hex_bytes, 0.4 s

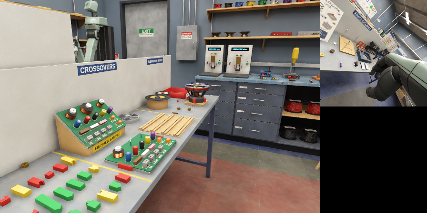R -751 124 1778, -12 95 -30, 40 -23 -89, 39, tips 19 27 148, 31 85 150, 8 85 150, -14 48 80. Base. Camera 1279, 0 28 96, 100 0 0

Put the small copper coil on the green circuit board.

C93A88A898D68DE7C0A89800800800800800800800800800800800800800800800
